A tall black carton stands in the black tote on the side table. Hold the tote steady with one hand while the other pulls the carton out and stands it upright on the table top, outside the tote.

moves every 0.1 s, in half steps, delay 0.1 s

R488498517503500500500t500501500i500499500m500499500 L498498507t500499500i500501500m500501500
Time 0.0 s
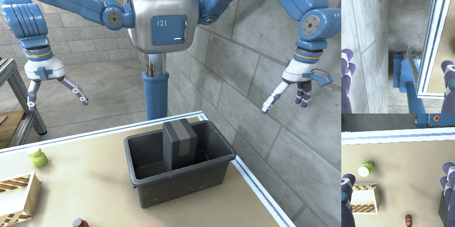C536 R415579371497600503594502533126t500425646i512574647m488574647e371499440 L591579372500600500405500468126t500575645i512426647m488426647e566485447

R492494519504502499500t500512500i500488500m500488500 L494496499498500501500t500488500i500512500m500512500
R508494509 L486498499497500505500
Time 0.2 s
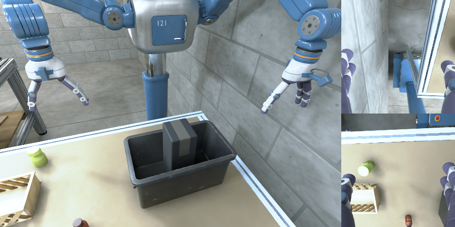C536 R414578372497600505594502533126t500426646i512573647m488573647e372497440 L591579372500600500405500468126t500574646i512427647m488427647e566485447

R528494500t500511499i500489499m500489499 L473500496496500511500t500489500i500511500m500511500
R552490491t500507499i500492499m500492499 L465500492496500514500t500492499i500511499m500511499
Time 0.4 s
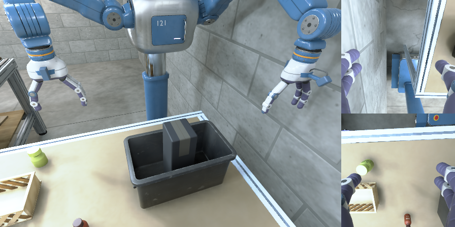C536 R416578371497600504595502533110t500436646i512563647m488563647e375493439 L589578371497600499405497468110t500565646i512437647m488437647e566485447

R574488484499500498500t500506500i500496500m500496500 L453500486494500521500t500494500i500511500m500511500
R590488474t500500501i500499500m500499500 L441500481490500526500t500494500i500511500m500511500
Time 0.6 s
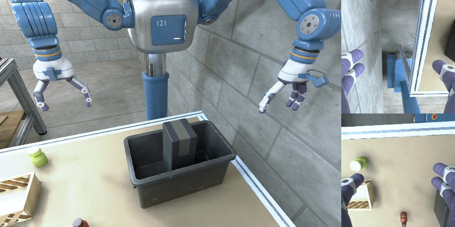C536 R424577369496600505595502533101t500440645i512558646m488558646e385483435 L585579370492600497406491468101t500560646i512442647m488442647e565485447

R597488470497500497500t500503502i500494501m500494501 L431500478490500529500t500494500i500512500m500512500
R599486469496500495500t500501500i500498500m500498500 L427500479490502529500t500493500i500512500m500512500
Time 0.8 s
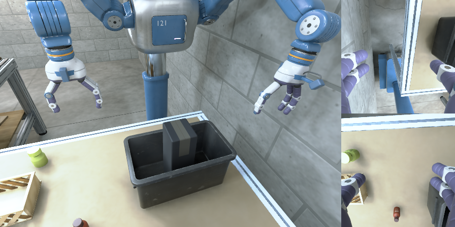C536 R434576365496600504594502533100t500440646i512558647m488558647e400474430 L578579367482598494407481468091t500557646i512449647m488449647e564486446

R599486469i500497500m500497500 L424498479488502530500t500492500i500512500m500512500
R598486472t500511500i500492500m500492500 L426498478490500532500t500492500i500510500m500510500
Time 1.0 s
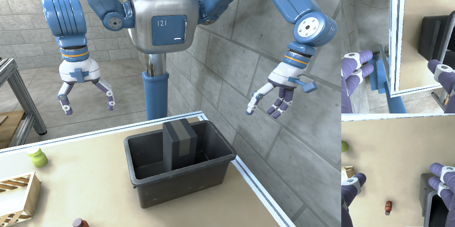C536 R445575361497600503594502533095t500442647i512555647m488555647e416469427 L570579364472595490409470470080t500553646i512456647m488456647e563487445

R598486472497500497500t500500499i500501500m500501500 L430500480491500530500t500491500i500505500m500505500
R600486471496500495500t500499499 L438500483490500526500t500491500i500504500m500504500
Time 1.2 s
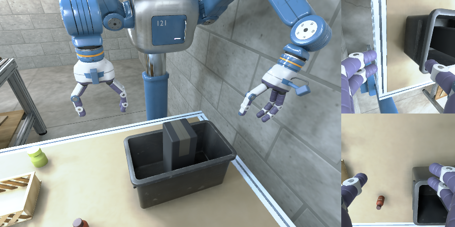C536 R456574358497600503595502533088t500446646i512552647m488552647e430467424 L562579361461591487414459471069t500548646i512462647m488462647e562489444

R598486472 L450500489492500522500t500491500
R595484472 L461500493494500515500t500500499i500504500m500504500
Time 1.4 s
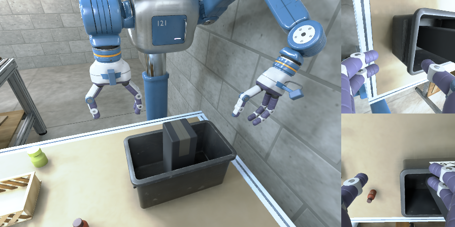C536 R467573354498600502595502533093t500444646i512554647m488554647e442468423 L556579358453587484417451472062t500543646i512463647m488463647e561490443

R598484472497500497500 L472498497496500511500t500492499i500509499m500509499
R598484472 L483498501496500508500t500496500i500503500m500503500
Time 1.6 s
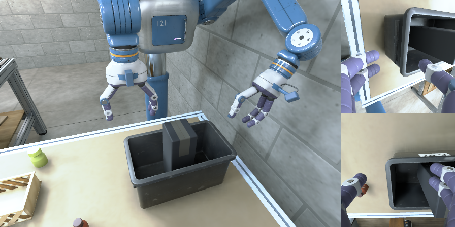C536 R477571350498600501595502533095t500443645i512555647m488555647e452470422 L552580357449585483420447473059t500541645i512465647m488465647e561492442

R598484472499500496500 L489498506t500488499i500506499m500506499
R594484476499500496500 Lt500499500i500495500m500495500
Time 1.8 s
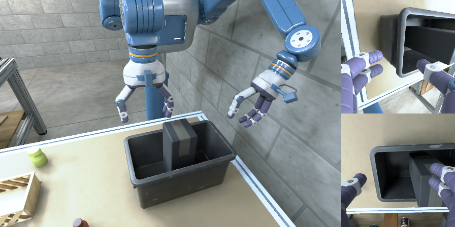C536 R488570347498600501595502533095t500443645i512555647m488555647e461474421 L551579356447583482421444474050t500536645i512469646m488469646e560492441

R577486481 L495498507
R561490487
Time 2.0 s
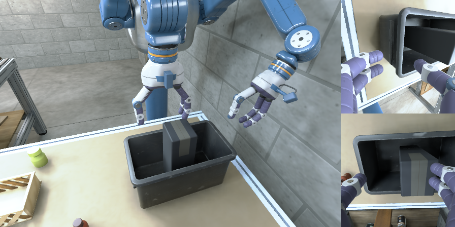C536 R498569344499600501595501533095t500443645i512556647m488556647e467479419 L551579356447583482421444474048t500533645i512468646m488468646e560492441

R540496496
R521498504
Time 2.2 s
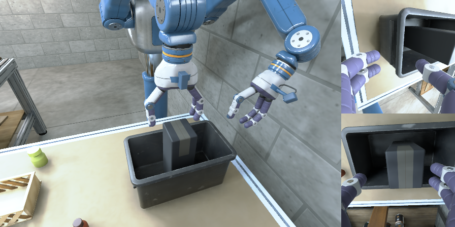C536 R504568342499600501595501533095t500443645i512556647m488556647e471484417 L551579356447583482421444474053t500536645i512465646m488465646e560492441

R508498507
hold
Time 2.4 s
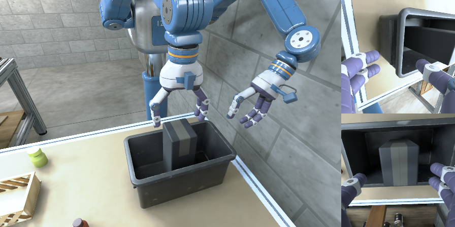C536 R507568341499600500595501532095t500443645i512556647m488556647e472485417 L551579356447583482421444474054t500536645i512465646m488465646e560492441

hold
hold
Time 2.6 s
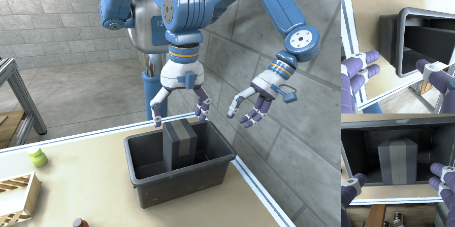C536 R507568341500600500595500532095t500443645i512556647m488556647e472485417 L551579356447583482421444474054t500536645i512465646m488465646e560492441

hold
R496504511503500500500
hold
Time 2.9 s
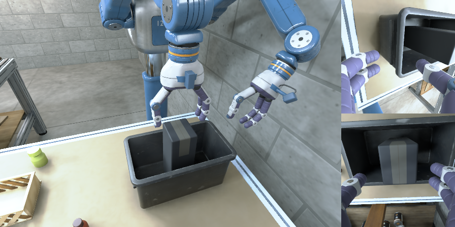C536 R507568341500600500595500532095t500443645i512556647m488556647e472485417 L551579356447583482421444474054t500536645i512465646m488465646e560492441

L495498509
hold
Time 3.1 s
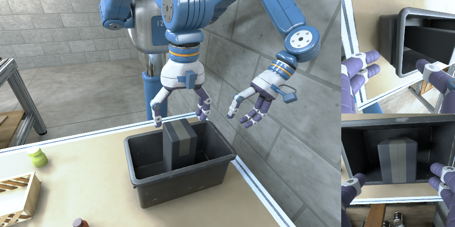C536 R507567340500600500595500532095t500443645i512556647m488556647e472486417 L551579356447583482421444474054t500536645i512465646m488465646e560492441

L496496508
hold
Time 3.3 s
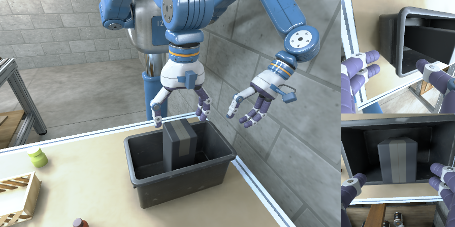C536 R507567340500600500595500532095t500443645i512556647m488556647e472486417 L551579357447583482421444474054t500536645i512465646m488465646e560492441

hold
L491504505500500497500
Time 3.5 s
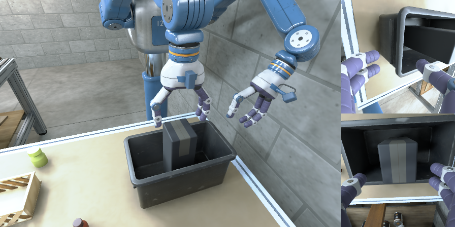C536 R507567340500600500595500532095t500443645i512556647m488556647e472486417 L551579357447583482421444474054t500536645i512465646m488465646e560492441

L483512504502500493500
R493506516 L469524500504500486500
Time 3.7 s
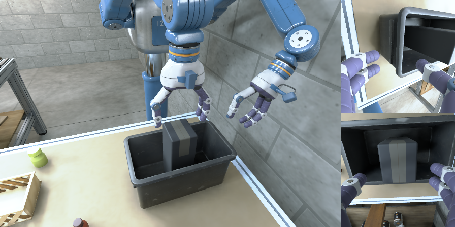C536 R507567340500600500595500532095t500443645i512556647m488556647e472486417 L550580356448583482421445474054t500536645i512465646m488465646e560492441

L459534497506500482500
L456546497506502482500
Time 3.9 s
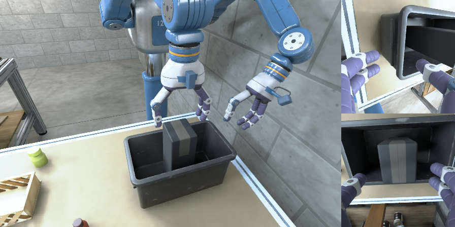C536 R507567340500600500595500532095t500443645i512556647m488556647e472486417 L548583356452586484418449473054t500536645i512465646m488465646e557493440

L458552498506502488500
L466550499502500493500
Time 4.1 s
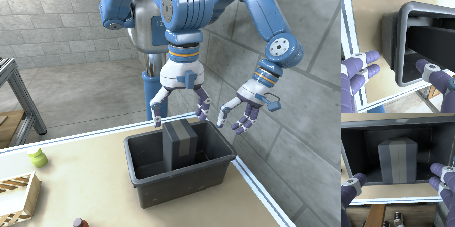C536 R507567341500600500595500532095t500443645i512556647m488556647e472486417 L544588355458590486415456472054t500536645i512465646m488465646e552496438

L474540503
L482526507
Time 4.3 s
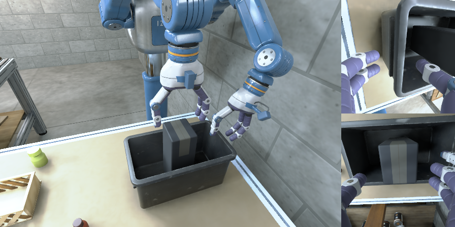C536 R507568340500600500595500532095t500443645i512556647m488556647e472486417 L540594354461591488413459471054t500536645i512465646m488465646e549500436

L489514509
hold
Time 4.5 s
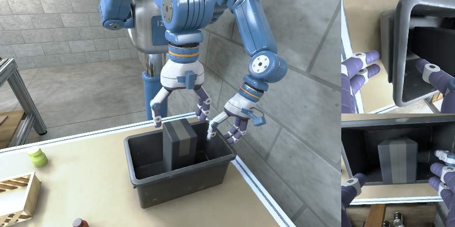C536 R507568340500600500595500532095t500443645i512556647m488556647e472486417 L539597353461591487413459471054t500536645i512465646m488465646e548502435

hold
L494500512
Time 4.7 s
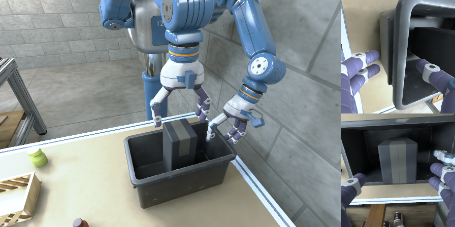C536 R507567341500600500595500532095t500443645i512556647m488556647e472486417 L539598353461591487413459471054t500536645i512465646m488465646e548502435

hold
R494508515 L494500512t500495500i500505500m500505500
R494522515
